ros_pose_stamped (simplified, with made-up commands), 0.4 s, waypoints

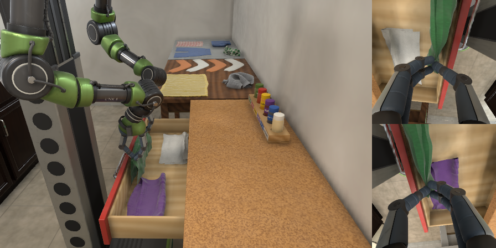R 165 -90 843, 4 0 -100, 100 0 4, 0, tips 0 -16 144, 12 -3 145, -12 -2 145. L 153 108 843, 4 0 -100, -100 0 -4, 0, tips 0 5 144, 12 -8 146, -12 -7 146. Base. Camera 382 -890 1369, -5 89 -45, 100 4 -2
right_pose: {position: {x: 0.1649, y: -0.0897, z: 0.8434}, orientation: {x: 0.708, y: 0.706, z: 0.014, w: 0.015}}
right_gripper: {position: 0.0000}
right_thumb: {thumb_x: 0.0000, thumb_y: -0.0158, thumb_z: 0.1438}
right_index: {index_x: 0.0115, index_y: -0.0033, index_z: 0.1453}
right_middle: {middle_x: -0.0115, middle_y: -0.0024, middle_z: 0.1451}
left_pose: {position: {x: 0.1529, y: 0.1078, z: 0.8425}, orientation: {x: -0.708, y: 0.706, z: -0.016, w: 0.016}}
left_gripper: {position: 0.0000}
left_thumb: {thumb_x: 0.0000, thumb_y: 0.0048, thumb_z: 0.1443}
left_index: {index_x: 0.0115, index_y: -0.0077, index_z: 0.1456}
left_middle: {middle_x: -0.0115, middle_y: -0.0071, middle_z: 0.1465}
base: {forward: 0.0000, left: 0.0000, turn_left: 0.000}

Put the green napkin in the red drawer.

right_pose: {position: {x: 0.2592, y: -0.0897, z: 0.7783}, orientation: {x: 0.700, y: 0.697, z: 0.111, w: 0.111}}
right_gripper: {position: 0.0001}
right_thumb: {thumb_x: 0.0000, thumb_y: -0.0104, thumb_z: 0.1418}
right_index: {index_x: 0.0115, index_y: -0.0073, index_z: 0.1432}
right_middle: {middle_x: -0.0115, middle_y: -0.0069, middle_z: 0.1430}
left_pose: {position: {x: 0.2475, y: 0.1076, z: 0.7746}, orientation: {x: -0.697, y: 0.700, z: -0.112, w: 0.112}}
left_thumb: {thumb_x: 0.0000, thumb_y: -0.0022, thumb_z: 0.1413}
left_index: {index_x: 0.0115, index_y: -0.0030, index_z: 0.1439}
left_middle: {middle_x: -0.0115, middle_y: -0.0001, middle_z: 0.1433}
base: {forward: -0.0001, left: 0.0002, turn_left: 0.000}
